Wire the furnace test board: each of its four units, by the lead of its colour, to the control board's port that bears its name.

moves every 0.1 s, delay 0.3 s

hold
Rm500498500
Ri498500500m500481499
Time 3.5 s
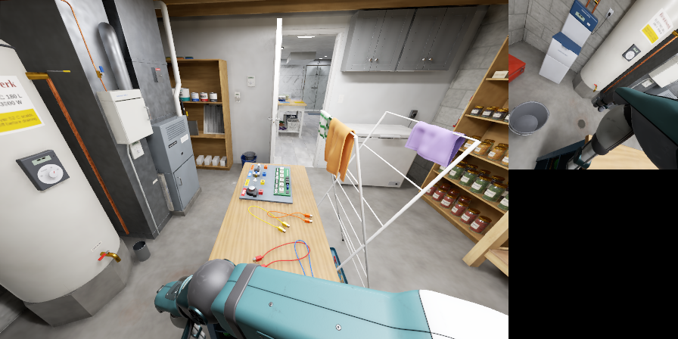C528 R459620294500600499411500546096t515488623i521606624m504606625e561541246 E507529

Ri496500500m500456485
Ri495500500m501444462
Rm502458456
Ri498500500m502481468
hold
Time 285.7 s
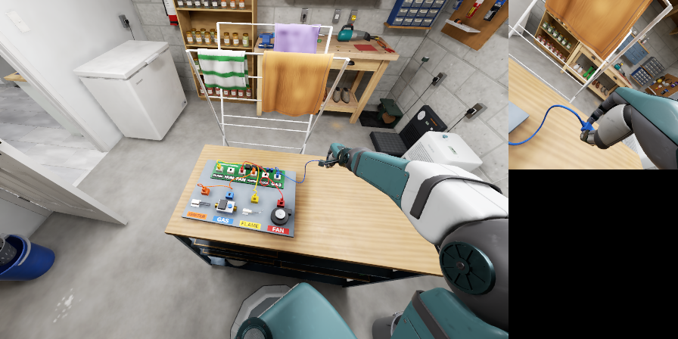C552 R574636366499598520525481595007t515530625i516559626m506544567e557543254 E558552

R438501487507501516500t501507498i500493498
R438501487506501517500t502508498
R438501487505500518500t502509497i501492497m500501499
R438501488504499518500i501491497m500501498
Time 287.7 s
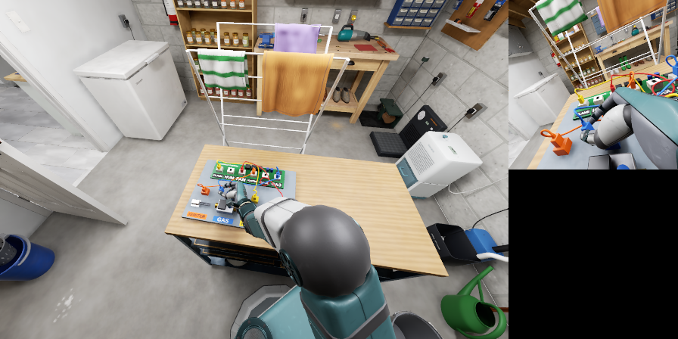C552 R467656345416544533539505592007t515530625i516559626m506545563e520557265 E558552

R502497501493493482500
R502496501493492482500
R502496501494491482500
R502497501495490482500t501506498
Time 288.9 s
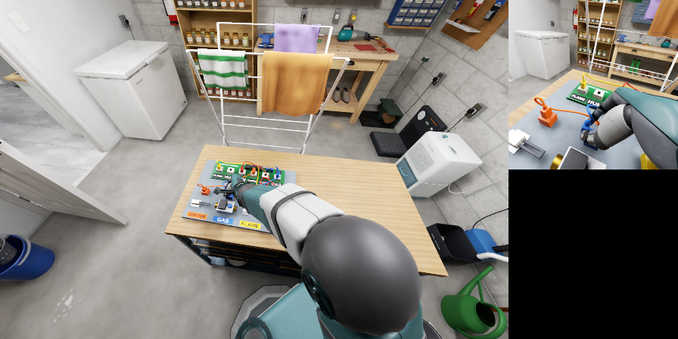C552 R470657344447585505516505599006t515530624i516559626m506543568e524549258 E558552

R500490499
hold
hold
hold
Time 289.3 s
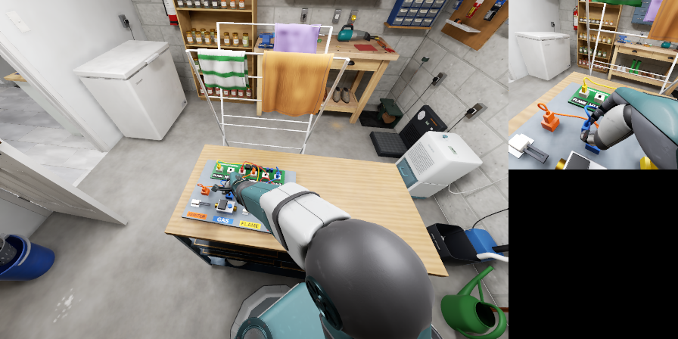C552 R469652344447584505516505599006t515530624i516559626m506543568e525548256 E558552

hold
R501500500
hold
hold
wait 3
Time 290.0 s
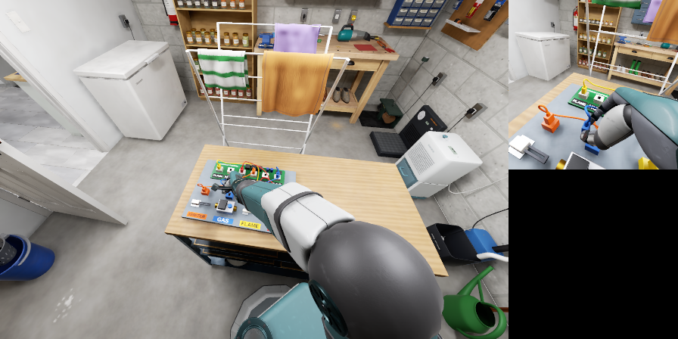C552 R469652344447584505516505599006t515530624i516559626m506543568e525548256 E558552

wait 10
R502499499
R509492497505501502500t501508498i501492497
R516487495510502504500i501491497m500501498
R515495495509502504500t501509498
R509508497506501503500m500500497
R503511499m500500498
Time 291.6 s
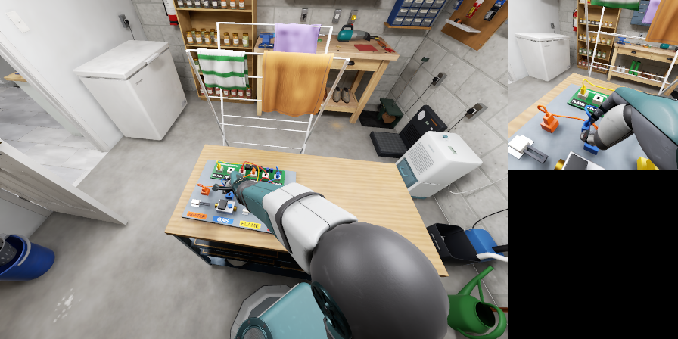C552 R472650344445583509517501599006t515530624i516559626m506543568e528545253 E558552

hold
hold
hold
hold
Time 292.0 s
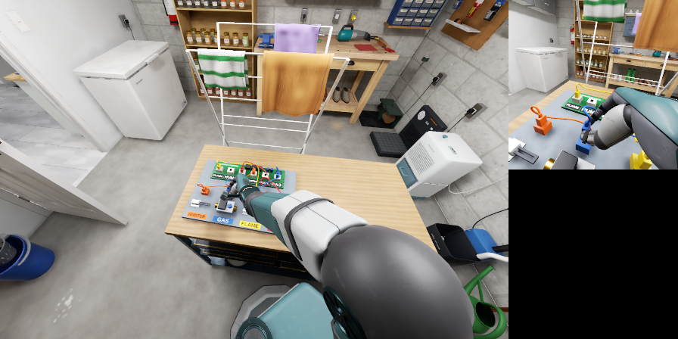C552 R475651343442580516519494598006t515530624i516558626m506544565e528546254 E558552

hold
hold
hold
hold
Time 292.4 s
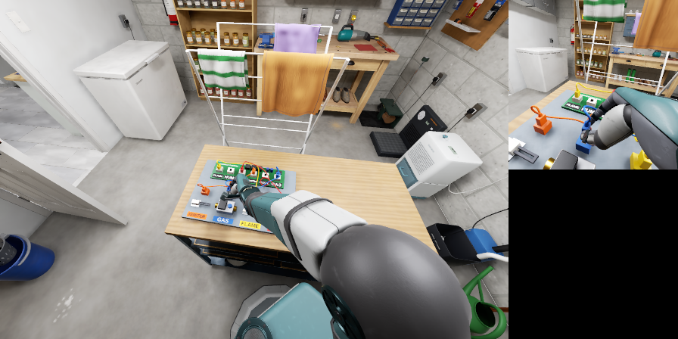C552 R475651343442580516519494598006t515530624i516558626m506544565e528546254 E558552

R500503501499501500500
R499506501498501500500
R499507500
R500505500
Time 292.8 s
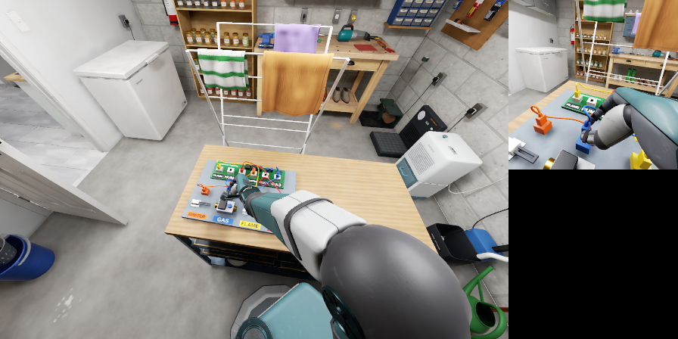C552 R475652343442580516519494598006t515530624i516558626m506544565e527546255 E558552

R500504500
R500505500
R500505499
R500504499
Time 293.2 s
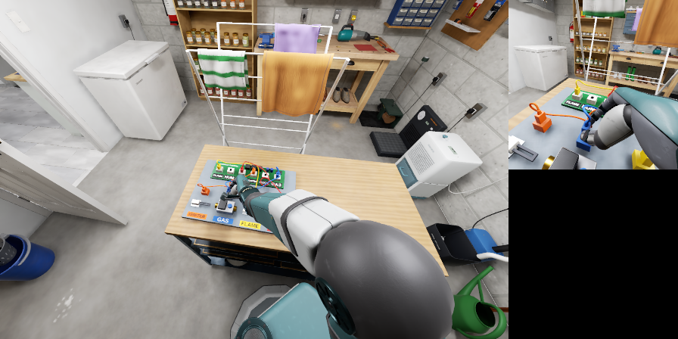C552 R475654343442580515519496598006t515530624i516558626m506544565e527547256 E558552

R500503500
Rt501510498i502490497m500501499
R500502500t501512497i502488496
Rt501513496i502487495m500500498
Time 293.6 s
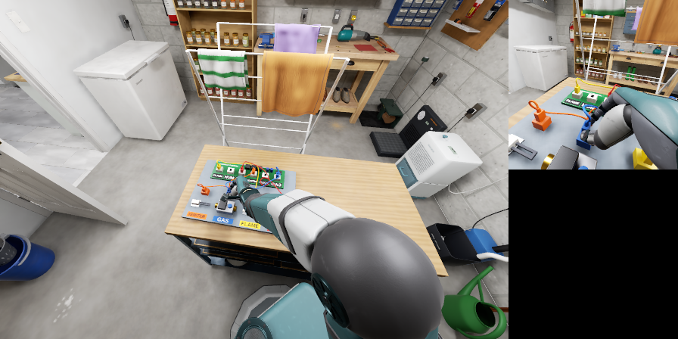C552 R474655343442580515519496598006t515530624i516558626m506544565e526548257 E558552

Rt501518494i503482493m500500499
R500503500500500500500t503529488i505472486m500499500
R501503500501500500500t504538482i507464480m500500501
R501504500i507464479
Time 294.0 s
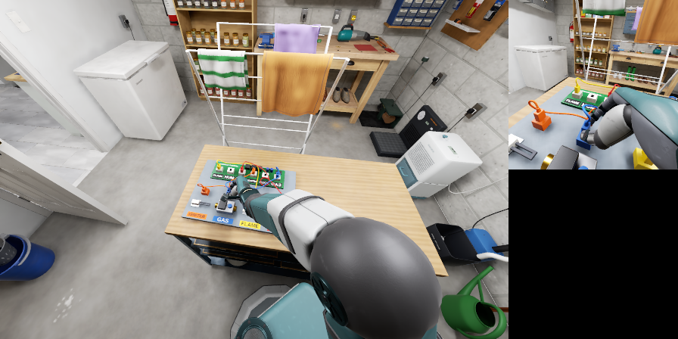C552 R474656343442580515519496598006t515530624i516558625m507545563e526548257 E558552

R500505501m500500499
R500506501
R501508500m500500499
R501511499
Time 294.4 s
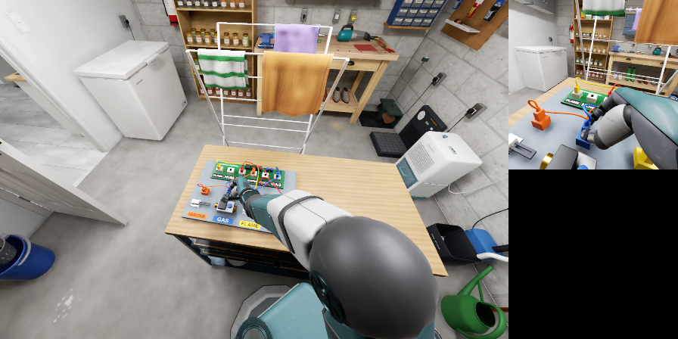C552 R475656343442580516519495598005t515532624i516558625m507545564e526548258 E558552

R500514498
R500515498
R501516496
R500516497
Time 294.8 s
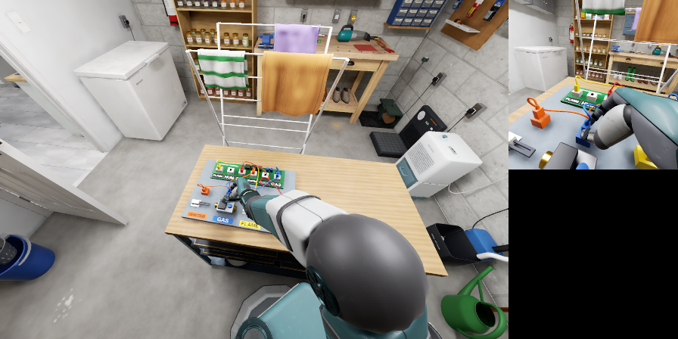C552 R475658344442580516519494598004t516532624i516558625m507545563e525549259 E558552

R500513498
R500506499
R500500501
R500497502
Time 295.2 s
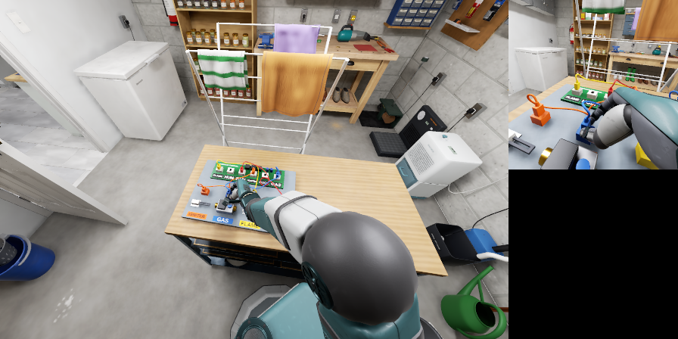C552 R474660343441579517519494598004t519533624i516559626m507545563e525550260 E558552

R500495502
hold
hold
Rt504536482
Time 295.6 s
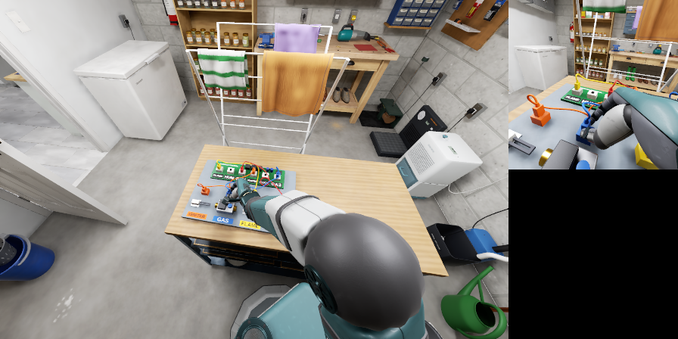C552 R475659343442580515519495598004t517533624i516558626m507545563e526550259 E558552

hold
Rt503528488i506471486
Rt501510497i502490497
Rt500499500i500501500
Rt500497500i500503500
Rt500496500i499505500
Rt499491499i499513499m500499505
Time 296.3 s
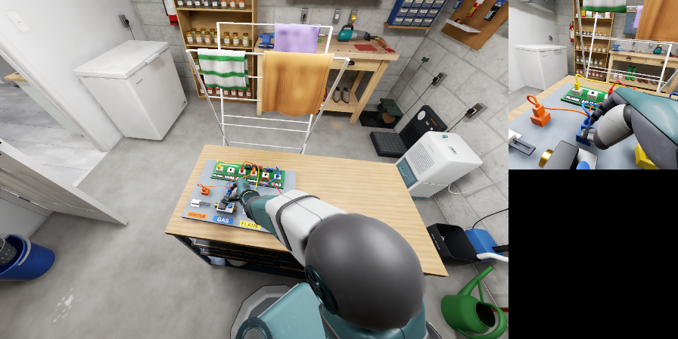C552 R475659343442580515519495598006t517531624i516559626m507545563e526550259 E558552

Rt499490500i499510500m500499504
Rt499495500m500499508
Rt499500500i500501500m500500506
Rm500500506
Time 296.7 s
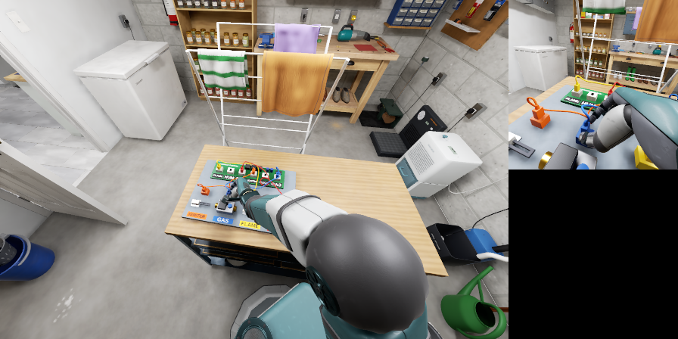C552 R475658343442580516519495598017t516524624i515567625m507544565e526549258 E558552

R500499499m500500502
R503491498m500500502
R507481497500501500500
R510467497
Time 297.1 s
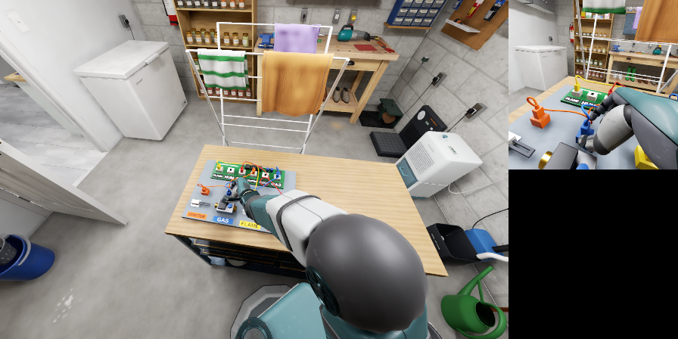C552 R475658343442580516519495598020t515522624i515571625m507543572e526549258 E558552

R510459497500502500500
R507459498
R504467499
R502481500
